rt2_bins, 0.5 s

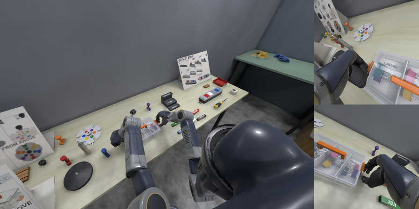R 492 -338 43, 18 23 -96, 98 -7 17, 14, tips 15 33 124, 23 61 125, 6 62 126, -10 40 66, -21 40 59. L 505 -82 47, 0 -12 -99, -64 -76 9, 0, tips 21 -44 80, 17 -51 125, 6 -44 74, -10 -40 66, -22 -39 60. Base. Camera 102 -50 668, 60 -42 -68, -57 -82 0

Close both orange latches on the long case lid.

0 127 119 148 128 128 128 213 128 126 128 129 130 129 128 130 128 128 128 128 128 128 128 128 137 149 128 128 128 254 128 128 128 128 131 127 128 128 128 128 128 128 128 128 128 128 128 128
